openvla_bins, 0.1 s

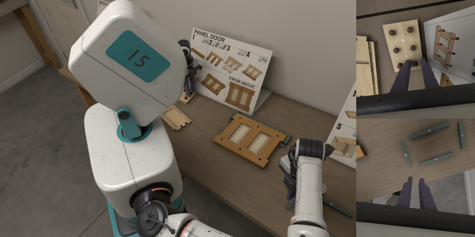R 355 250 870, 16 66 73, 38 64 -66, 18. L 64 -134 1428, 16 67 73, 64 -63 44, 28. Base. Camera 994, -15 -66 -73

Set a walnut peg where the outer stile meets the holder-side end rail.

128 128 128 128 128 128 35 128 128 128 128 128 128 0 128 128 128
